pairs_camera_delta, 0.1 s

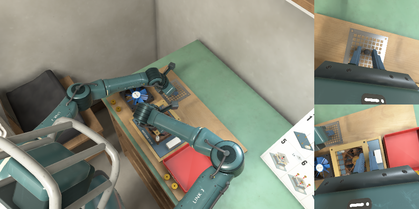R 50 75 1043, 44 23 87, 57 68 -46, 15. L 76 -68 1258, 44 22 87, 57 68 -46, 32. Base. Camera 1854, -3 -54 -84

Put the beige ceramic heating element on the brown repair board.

R: position x=+7 y=+0 z=-1 rotation rx=+0.0 ry=-0.1 rz=+0.0 grip=-15 | L: position x=+0 y=-4 z=-6 rotation rx=+0.0 ry=-0.1 rz=+0.1 | base forward=+0 left=+0 turn_left=+0.0
